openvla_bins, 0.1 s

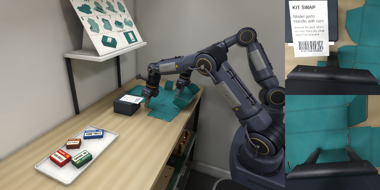R 237 -5 1228, -17 84 51, 51 -36 78, 86. L 23 55 1066, -20 82 53, 52 -37 77, 0. Base. Camera 528, -1 -91 -42

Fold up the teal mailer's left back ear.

128 128 128 128 128 128 199 128 128 128 128 128 128 0 128 128 128
